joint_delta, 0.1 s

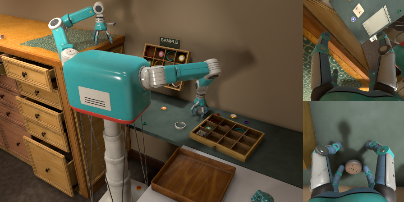R joints 74 60 -112 83 98 -45 -7, 460 -393 14, 0 1 -100, 76 65 0, 76, tips 0 -45 123, 45 0 123, 0 45 123, -45 0 123. L joints 98 75 -60 106 -63 109 -31, 386 289 461, 0 0 -100, 0 -100 0, 126, tips 0 73 123, 73 0 123, 0 -73 123, -73 0 123. Torso joints 536. Base. Camera -1083 -797 1021, 78 38 -50, 43 -90 -2

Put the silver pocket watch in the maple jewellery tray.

R504505500506499497502501t500500500i500500500m500500500r500500500 B500500500
